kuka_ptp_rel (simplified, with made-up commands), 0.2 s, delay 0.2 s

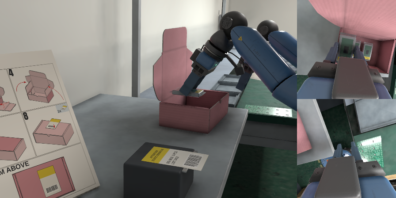R joints 14 -9 132 5 -104 -12, 415 -281 68, 34 0 -94, 0 -100 0, 29. L joints -24 4 125 -13 -99 19, 500 86 121, 53 2 -85, 2 -100 -1, 51. Torso joints 655. Base. Camera 158 1086 358, 41 -87 -25, -90 -43 2

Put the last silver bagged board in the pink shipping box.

R: PTP_REL {A1 -0.09, A2 -0.03, A3 0.08, A4 -0.05, A5 -0.02, A6 0.06}
L: PTP_REL {A1 -3.83, A2 0.75, A3 -4.82, A4 -1.66, A5 2.99, A6 4.22}
L: GRIP(49.5)
